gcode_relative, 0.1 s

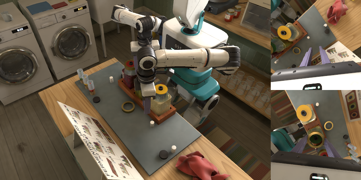R 376 -3 1109, 0 0 -100, 84 -54 0, 74. L 530 201 1128, 0 0 -100, 50 87 0, 32. Base. Camera 887 641 1824, -40 -57 -72, -80 60 -3

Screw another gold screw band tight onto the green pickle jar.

T1 G91 G1 X-0.3 Y-0.5 Z-7.9 A0.0 B0.0 C0.0 S63.7
